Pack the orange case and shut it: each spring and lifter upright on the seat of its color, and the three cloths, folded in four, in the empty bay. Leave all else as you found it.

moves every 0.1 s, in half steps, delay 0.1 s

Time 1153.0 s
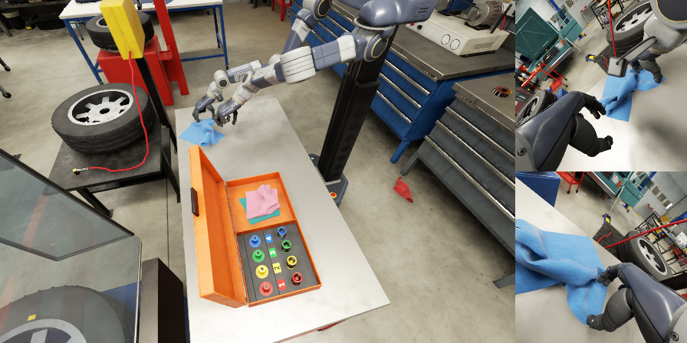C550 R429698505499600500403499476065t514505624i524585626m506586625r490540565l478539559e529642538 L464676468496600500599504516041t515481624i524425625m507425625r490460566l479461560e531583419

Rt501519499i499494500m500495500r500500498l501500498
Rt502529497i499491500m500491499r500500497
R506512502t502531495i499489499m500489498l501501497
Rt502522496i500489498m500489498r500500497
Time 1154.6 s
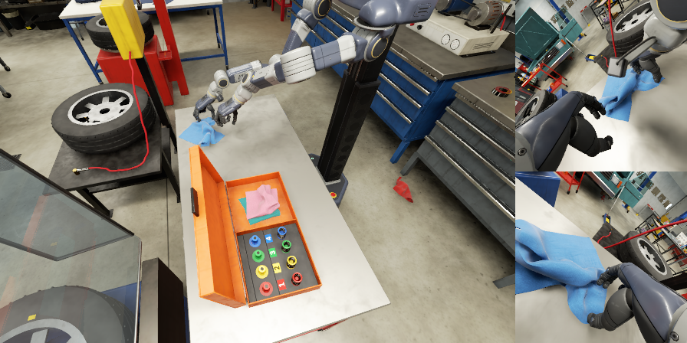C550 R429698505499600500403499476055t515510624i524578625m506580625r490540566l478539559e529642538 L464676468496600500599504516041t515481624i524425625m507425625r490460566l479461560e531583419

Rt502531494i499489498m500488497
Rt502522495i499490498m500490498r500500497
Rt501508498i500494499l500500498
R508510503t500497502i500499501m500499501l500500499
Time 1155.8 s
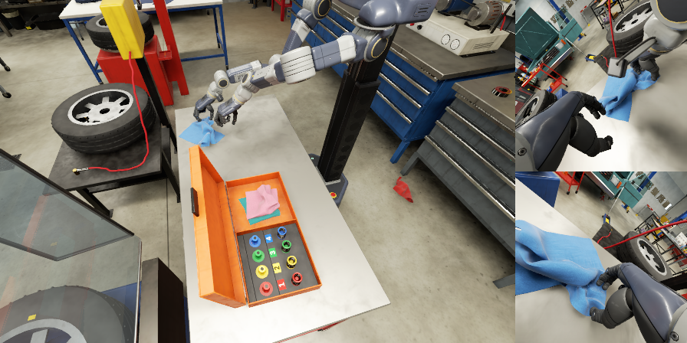C550 R429698505498600499403498476043t514518624i524577626m506576625r490540566l478539560e529642538 L464676468496600500599504516041t515481624i524425625m507425625r490460566l479461560e531583419

Rt501495501
Rt501506500i499496499m500497499l500500499
Rt502516498i499493499m500494499r500501498l501500498
Rt502524495i499490498m500490497r500500497l501500497
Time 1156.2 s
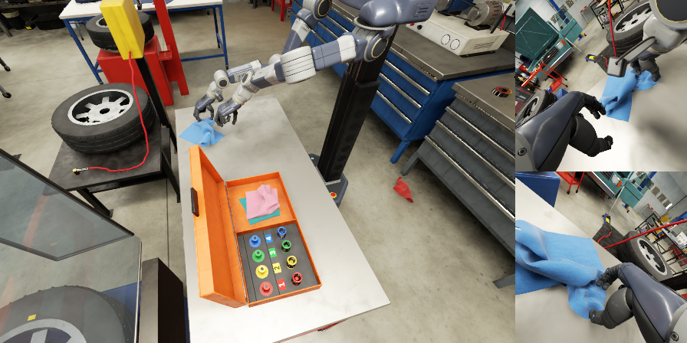C550 R429698505499600500403499476043t514517624i524574625m506575625r490540566l478539559e529641538 L464676468496600500599504516041t515481624i524425625m507425625r490460566l479461560e531583419

Rt502522495i499491498
Rt501511498i500494499m500494499r500500497l501500497
Rt500498502i500499501m500499501r500500497
Rt499494503l501501498
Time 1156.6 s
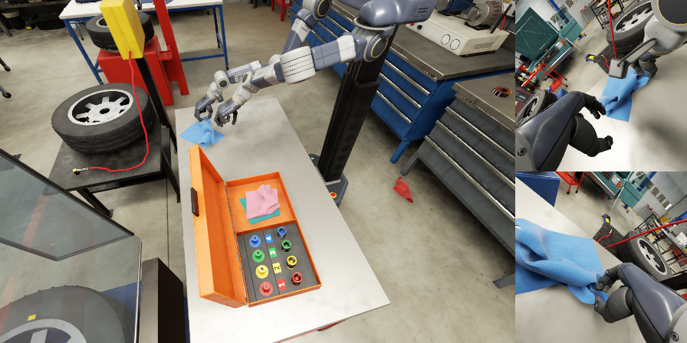C550 R429699505498600499403498476011t516539620i523564623m506566623r490540562l479539556e529642538 L464676468496600500599504516041t515481624i524425625m507425625r490460566l479461560e531583419

Rt499494502r500500497l500500498
Rt499495502m500500501l500501498
Rt499495502r499501499
Rt500495502l500501501
Rt500494502i501501501m500501501r500501501l500500501
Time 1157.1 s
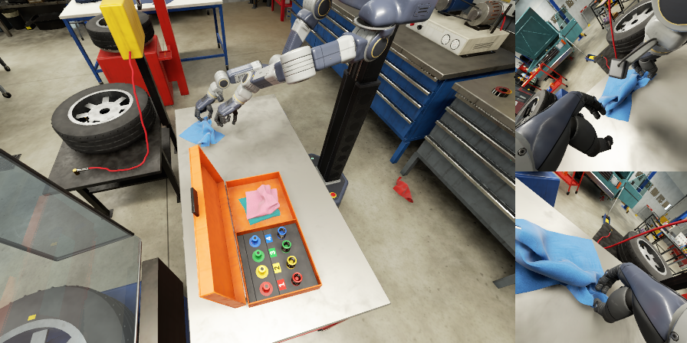C550 R429699505498600499403498476015t516535622i523565624m506566624r490540559l479540553e529642538 L464676468496600500599504516041t515481624i524425625m507425625r490460566l479461560e531583419

R508512503t499491502i501504501m500503501r500500502l500500502
Rt499488502i501506501m500505501r500499506
Rt499488502m500505501l501498503
R508512503t500487501i500505500m500505500l501498503
Rt500488501i500504500m500504500r500500502
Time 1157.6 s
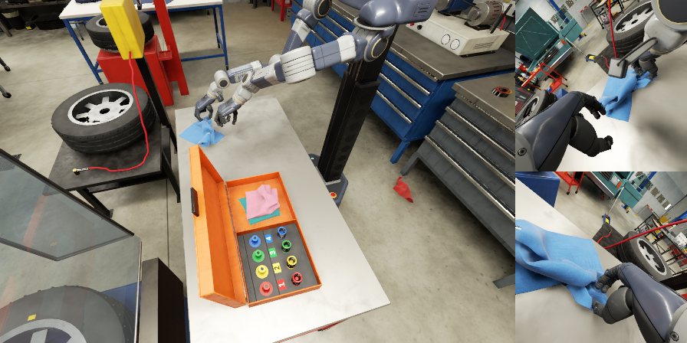C550 R429698505498600499403498476024t515530623i524569625m506569625r490540564l479540556e529642538 L464676468496600500599504516041t515481624i524425625m507425625r490460566l479461560e531583419

R508512503t500488501l500500502
Rt500493501i500499500m500500501l500501502
R508510503t501503500m500498500
Rt501515498i499493499m500493499r500501498l500501499
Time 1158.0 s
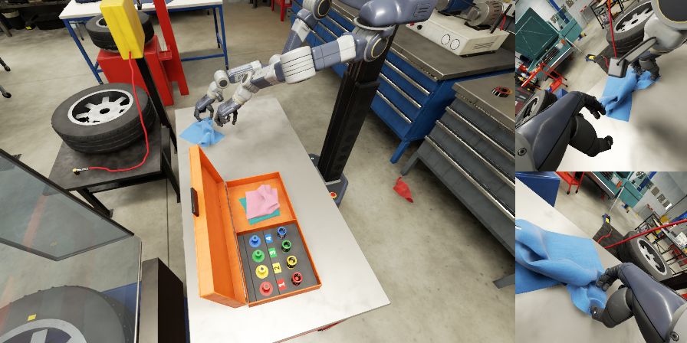C550 R429698505498600500403498476035t515523624i524573625m506573625r490540566l479539559e529642538 L464676468496600500599504516041t515481624i524425625m507425625r490460566l479461560e531583419

Rt502524494i499489498m499490497r500500497l501500497
Rt502523493i499489497m499489496
Rt502515495i499491498m500491497r500500497l501500497
R504508501t500503500i500496500m500496500r500500497
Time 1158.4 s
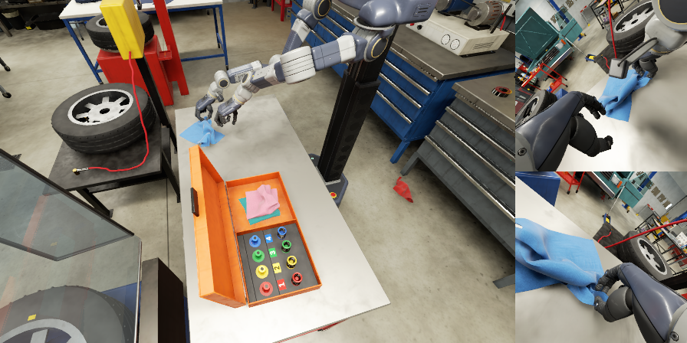C550 R430699505498600500403498475004t516543619i523562623m506563623r490540564l479539557e529642538 L464676468496600500599504516041t515481624i524425625m507425625r490460566l479461560e531583419

Rt500496502i500500501m500500501l500500498
R506508502t499495502m500501501r500500498l500500498
Rt499494502i501502501m500502501l500500499
R506510502t499492503i501503502m500502502r500500502l500500502
